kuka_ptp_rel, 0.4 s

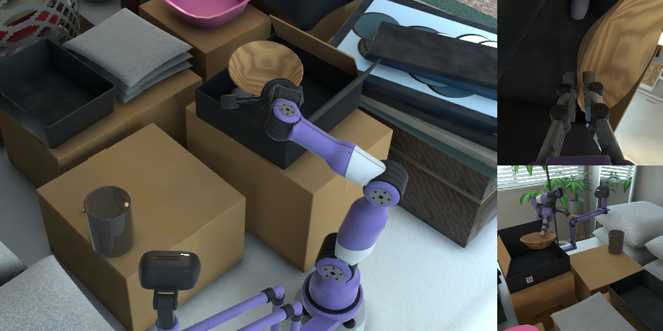R joints -26 -20 95 78 44 65, 274 -85 381, 61 -48 -63, 55 -31 77, 5. Camera -522 766 1383, 49 -49 -72, -69 -73 3

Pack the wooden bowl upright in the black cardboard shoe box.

PTP_REL {A1 21.23, A2 7.01, A3 -4.42, A4 -9.18, A5 10.15, A6 -0.99}
GRIP(0.3)
